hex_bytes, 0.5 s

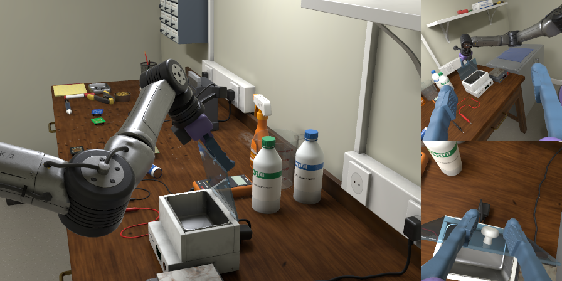R 23 400 983, 53 83 18, 33 0 -95, 36. L -617 180 1059, 87 11 -48, -48 -1 -88, 100. Camera 1418, 0 34 94, 100 0 0

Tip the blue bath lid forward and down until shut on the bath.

8008037F8800800800DFF800800800800800800000
